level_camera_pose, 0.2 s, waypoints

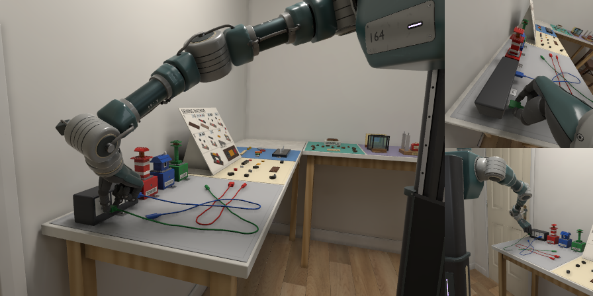R -256 236 635, -32 93 17, 45 -1 89, 3, tips 13 34 124, 15 60 125, 7 45 63, -10 43 56, -22 42 51. Base. Camera 281, 0 15 99, 100 -1 0
R436559409468593517545499589003t500500500i500500500m500500500r500500500l500500500 B500500500

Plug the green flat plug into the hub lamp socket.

R435559410467593517545499589000t510534484i508464480
